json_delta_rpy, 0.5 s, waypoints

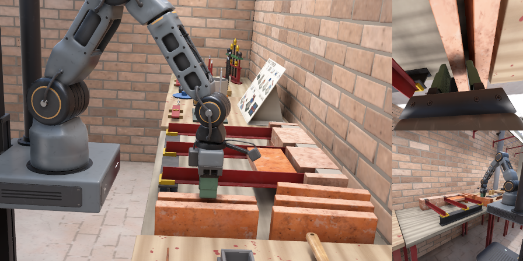R 426 -93 889, 0 0 -100, 3 -100 0, 37. Base. Camera 376 -1087 1298, 1 96 -26, 100 0 6

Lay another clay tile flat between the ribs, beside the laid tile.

{"arm": {"position": {"x": 0.7, "y": -1.5, "z": -42.6}}}
